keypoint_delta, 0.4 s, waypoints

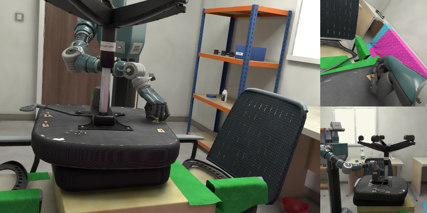R 21 327 1250, 7 100 -5, 83 -9 -55, 4, tips 15 32 106, 22 59 108, 6 44 72, -10 41 65, -22 40 58. Camera 1144, 2 21 98, 99 -11 0

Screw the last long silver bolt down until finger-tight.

R500500500503500497496501502t497506499i502492499m500501502r500500501l501500502
